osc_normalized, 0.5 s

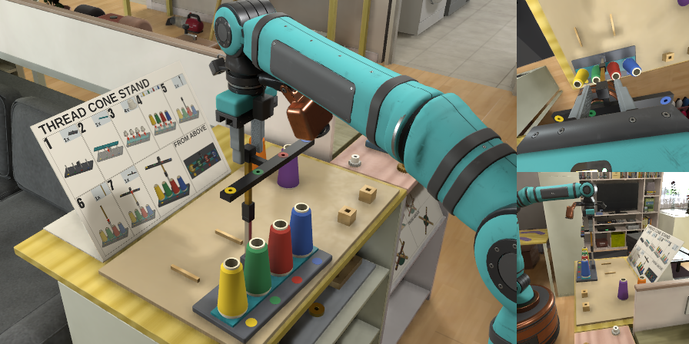R 680 57 305, -1 0 -100, 38 -93 0, 41. Camera -101 484 820, 73 -42 -53, -50 -87 0

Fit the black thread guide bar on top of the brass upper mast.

[-0.003, -0.002, 0.211, -0.001, -0.014, 0.000, -0.27]
